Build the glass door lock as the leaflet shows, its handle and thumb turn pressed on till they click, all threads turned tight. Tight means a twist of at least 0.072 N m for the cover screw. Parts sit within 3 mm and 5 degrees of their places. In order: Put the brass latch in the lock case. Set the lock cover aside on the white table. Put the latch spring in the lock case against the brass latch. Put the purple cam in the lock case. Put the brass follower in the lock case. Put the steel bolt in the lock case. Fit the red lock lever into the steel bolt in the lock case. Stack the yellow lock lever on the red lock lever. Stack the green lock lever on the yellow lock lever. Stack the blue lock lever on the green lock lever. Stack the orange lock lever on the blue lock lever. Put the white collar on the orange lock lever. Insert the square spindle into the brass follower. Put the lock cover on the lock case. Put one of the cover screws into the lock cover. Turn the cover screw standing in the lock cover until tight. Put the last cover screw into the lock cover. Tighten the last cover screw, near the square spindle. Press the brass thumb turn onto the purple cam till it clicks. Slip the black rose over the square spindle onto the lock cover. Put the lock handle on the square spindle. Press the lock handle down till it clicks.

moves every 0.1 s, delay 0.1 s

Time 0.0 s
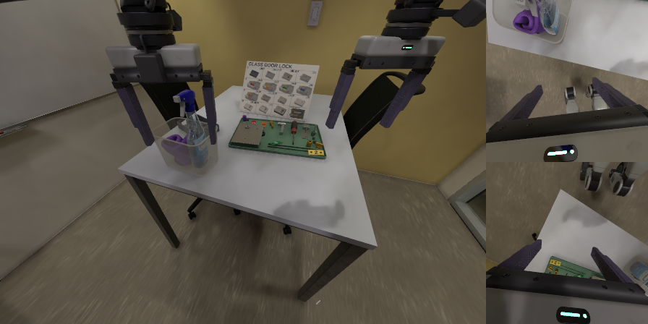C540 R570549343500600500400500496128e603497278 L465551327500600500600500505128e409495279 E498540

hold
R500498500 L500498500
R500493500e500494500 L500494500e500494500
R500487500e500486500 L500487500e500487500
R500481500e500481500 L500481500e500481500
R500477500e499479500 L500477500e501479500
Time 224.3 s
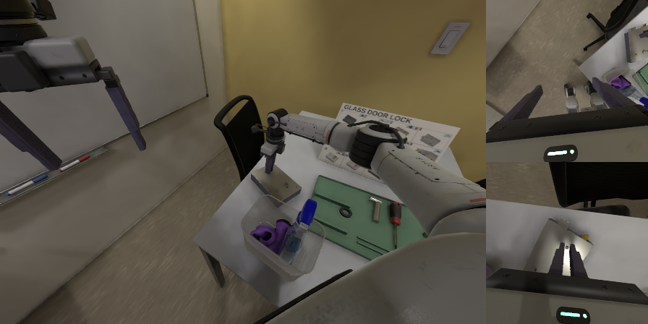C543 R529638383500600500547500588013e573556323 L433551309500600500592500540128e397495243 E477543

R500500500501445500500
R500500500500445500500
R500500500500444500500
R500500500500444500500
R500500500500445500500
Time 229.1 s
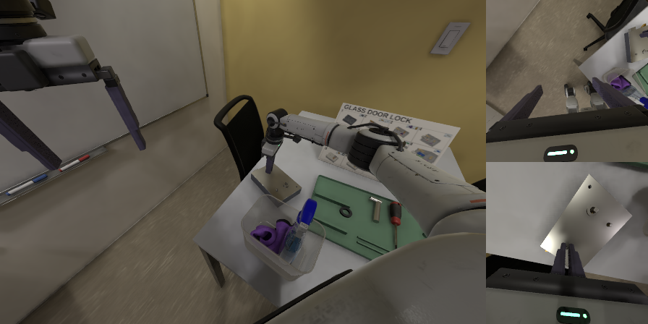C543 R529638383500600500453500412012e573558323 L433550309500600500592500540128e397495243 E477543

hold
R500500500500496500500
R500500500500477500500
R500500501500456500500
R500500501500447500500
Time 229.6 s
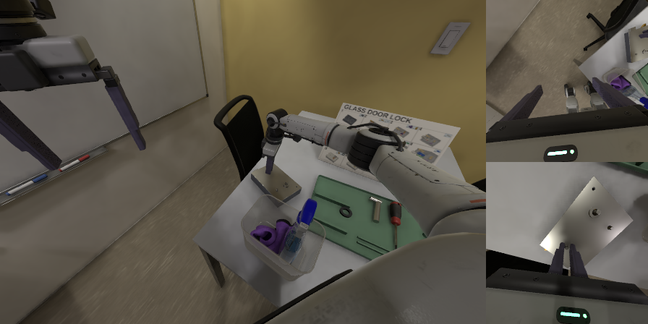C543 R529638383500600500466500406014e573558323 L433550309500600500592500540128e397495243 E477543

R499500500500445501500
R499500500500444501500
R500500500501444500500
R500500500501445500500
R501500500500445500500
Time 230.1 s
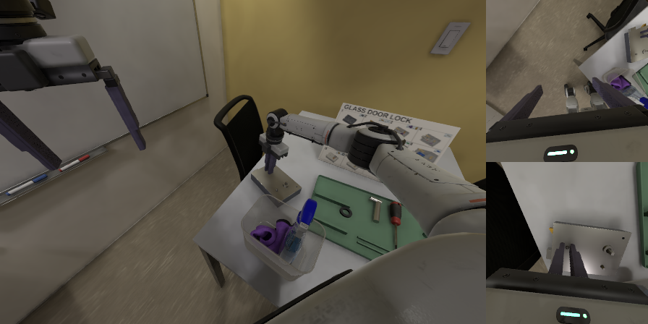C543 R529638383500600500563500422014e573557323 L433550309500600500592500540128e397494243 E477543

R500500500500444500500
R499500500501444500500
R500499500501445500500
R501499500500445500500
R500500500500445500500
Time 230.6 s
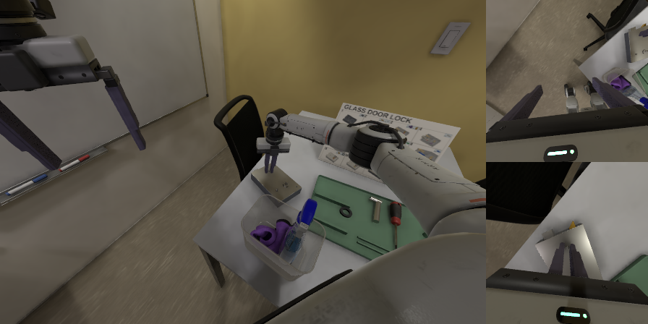C543 R529638383500600500599500514014e573556323 L433550309500600500592500540128e397495243 E477543

R499500500500444500500
R500500500500444500500
R500500500500445500500
R500500500500445501500
R500500500500444501500
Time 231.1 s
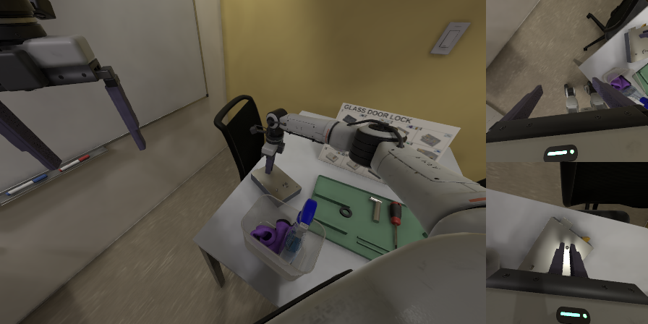C543 R529638383500600500538500593014e572555324 L433550309500600500592500540128e397495243 E477543

R501500500500444500500
R500500500501445500500
R500500500501445500500
R500500500500445500500
R500500500500445500500
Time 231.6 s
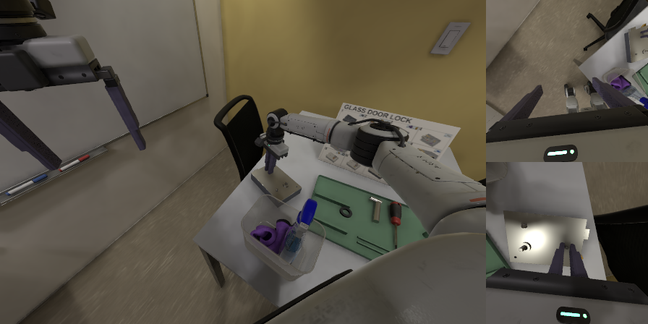C543 R529638383500600500439500580014e573555324 L433550309500600500592500540128e397495243 E477543

R500500500500444500500
R500500500500444500500
R500500500500448500486
R500500500501468500500
R500500500501489500500
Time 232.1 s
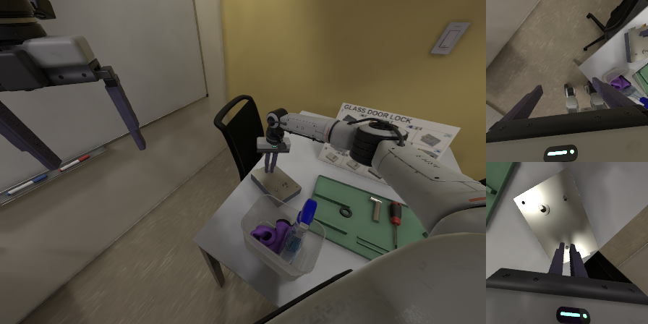C543 R529638383500600499401500490014e572554324 L433550309500600500592500540128e397495243 E477543

R500500500500498500500
R500500500500504500500
R500500500500523500500
R500500500499544500500
R500500500499554500500
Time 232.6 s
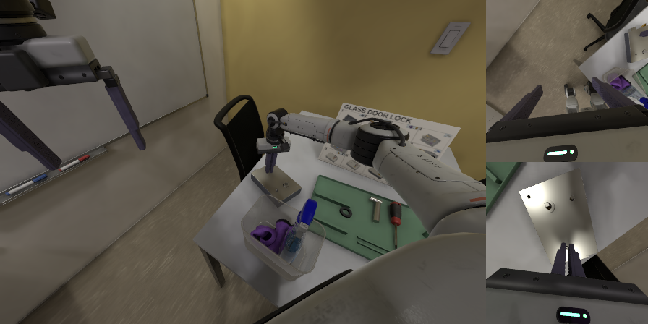C543 R529638383500600500400500494008e573554324 L433550309500600500592500540128e397494243 E477543

R500500500500555500500
R500500500500555500500
R500500500500555500500
R500500500499556500500
R500500500499556500500e499498500
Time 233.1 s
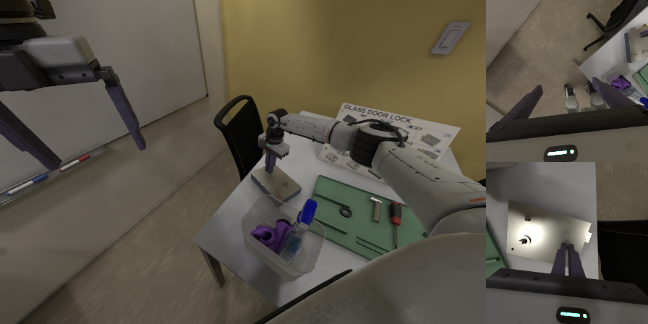C543 R529638383500600500443500582008e573555324 L433550309500600500592500540128e397495243 E477543

R500500500500555500500
R500500500500555500500
R500500500500556500500
R500499500500556500500
R500499500499555500500
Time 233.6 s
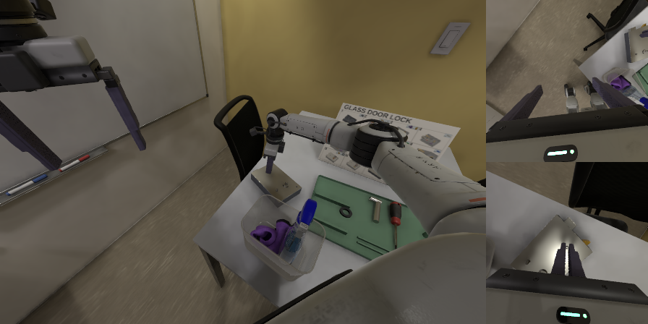C543 R529638383500600500542500591008e573555324 L433551309500600500592500540128e397495243 E477543

R500499500499555500500
R500499500500556500500
R500499500500556500500
R500499500500555500500
R500500500499555500500
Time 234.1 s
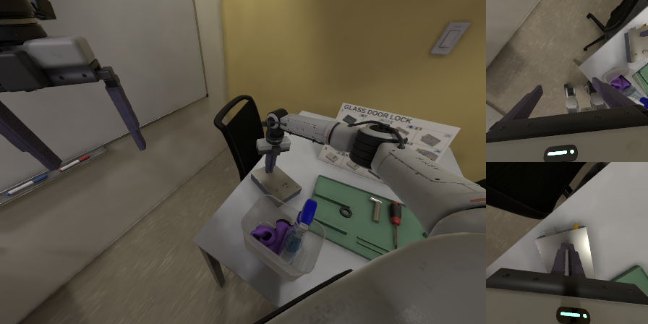C543 R529638383499600500599501510008e573556323 L433551309500600500592500540128e397495243 E477543

R500500500499556500500
R500500500500556500500
R500500500500556499500
R500500500499556500500
R499500500499556500500
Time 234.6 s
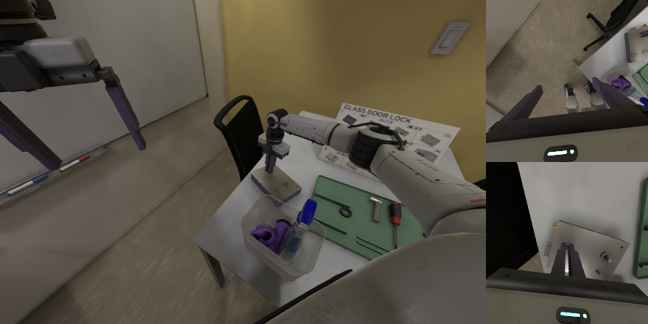C543 R529638383500600500559500420008e573557323 L433551309500600500592500540128e397495243 E477543

R500500500500556500500
R500500500500556500500
R500500500500552500500
R500500500500533500500
hold
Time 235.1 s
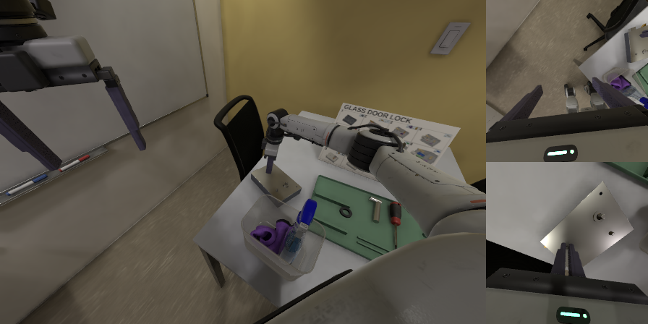C543 R529638383500600500463500407008e573558323 L433551309500600500592500540128e397495243 E477543

R500500500499502500500
hold
hold
R500500500500500500510
R500500500500500500507
hold
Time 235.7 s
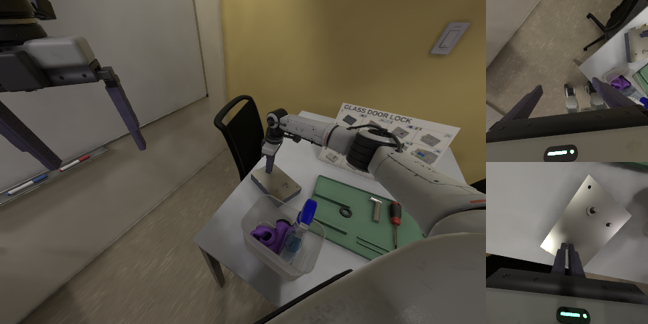C543 R529638383500600500453500412008e572558323 L433551309500600500592500540128e397495243 E477543

hold
R500499500
R500495500
R501489500
R504482498
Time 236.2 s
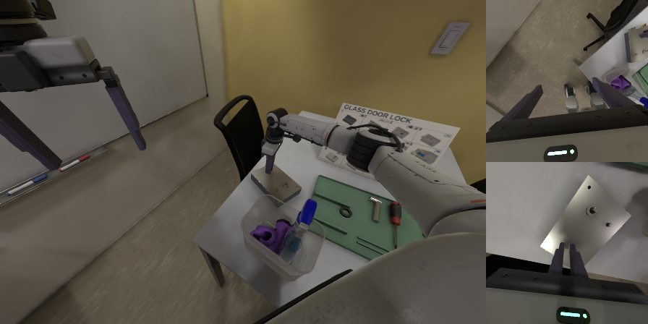C543 R529637383500600500453500412015e572558323 L433551309500600500592500540128e397495243 E477543

R509478494500499500505e518488498
R521483487500498500500e530489494
R534491480500496500500
R544498474500495500500
R549501470499495500500
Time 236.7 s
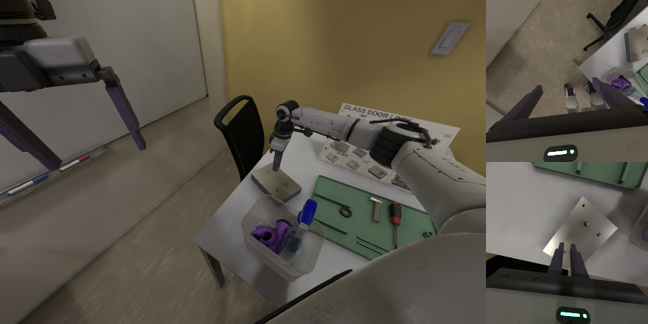C543 R538629378500600500456500410020e586553320 L433551309500600500592500540128e397495243 E477543

R551504468499494500500
R551504469499494500500
R551504469499494500500
R551503469499494500500
R551503469500495500500
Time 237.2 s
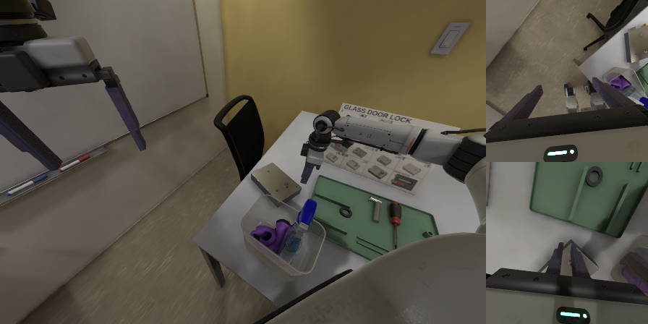C543 R565630361500600500466500406020e612549304 L433551309500600500592500540128e397495243 E477543

R551503469500495500500
R551504469499494500500
R551504469499494500500
R551504469499494500500
R552503469500495500500
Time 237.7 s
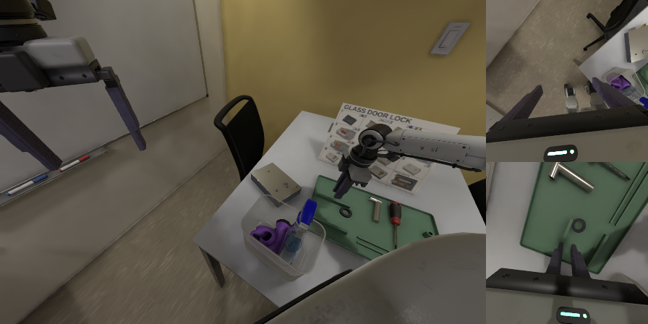C543 R593632345500600500476500403020e627538283 L433551309500600500592500540128e397495243 E477543

R551503469500495500500e510480466
R551504469500494500500e507484469
R551504470500494500500e505486471
R552503470500494500500e503486474
R552503470500494500500e502489476
